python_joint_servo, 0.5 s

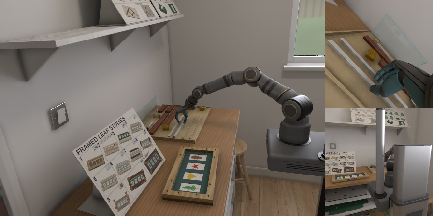R joints 39 60 38 65 -33 29 -3, 657 -149 37, -1 0 -100, 100 0 -1, 17, tips 13 24 105, 18 54 106, 3 54 106. Torso joints 558. Base. Camera 252 1265 702, 32 -88 -36, -94 -32 -7
arm.servo_j([0.682, 1.042, 0.657, 1.141, -0.582, 0.507, -0.048])
arm.gripper.move(0.017)
arm.move_thumb(0.013, 0.024, 0.105)
arm.move_index(0.018, 0.054, 0.106)
arm.move_middle(0.003, 0.054, 0.106)
torso.move(0.558)
base.move(0.000, 0.000, 0.000)

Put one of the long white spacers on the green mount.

arm.servo_j([0.676, 1.069, 0.640, 1.144, -0.588, 0.474, -0.046])
arm.gripper.move(0.018)
